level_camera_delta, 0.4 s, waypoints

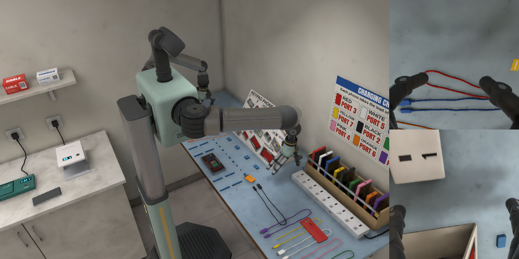R 365 1159 1192, -8 99 -10, -91 -11 -40, 126, tips 0 -74 146, 23 103 129, 0 74 147, -23 103 129. L -41 1143 1808, 0 100 0, 91 0 42, 63, tips 0 41 139, 23 -103 129, 0 -40 141, -23 -102 129. Base. Camera 2066, -6 59 81, 99 10 0

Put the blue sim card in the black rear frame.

R520506508500499499500t500498499i500500500m500500500r500500500 L500500498502500499501t500500500i500500500m500499501r500500500 B500500500
